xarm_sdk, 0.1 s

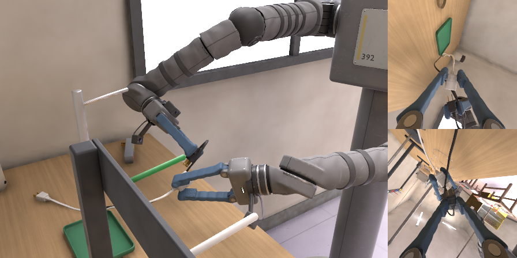R 649 -253 173, 19 93 -32, -70 -10 -70, 20. L 730 -214 128, 45 -86 -25, 32 -11 94, 24. Camera 1201 241 575, -68 -60 -42, -66 75 -1
right.set_servo_cartesian([648.6, -252.7, 173.1, -114.2, 39.6, -27.3])
right.set_gripper_position(138)
left.set_servo_cartesian([730.0, -214.2, 128.4, 104.7, 13.0, 31.0])
left.set_gripper_position(166)

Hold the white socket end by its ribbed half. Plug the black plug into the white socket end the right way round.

right.set_servo_cartesian([652.0, -238.7, 176.7, -106.2, 30.1, -19.9])
right.set_gripper_position(8)
left.set_servo_cartesian([732.7, -218.9, 135.4, 102.3, 19.5, 31.5])
left.set_gripper_position(0)
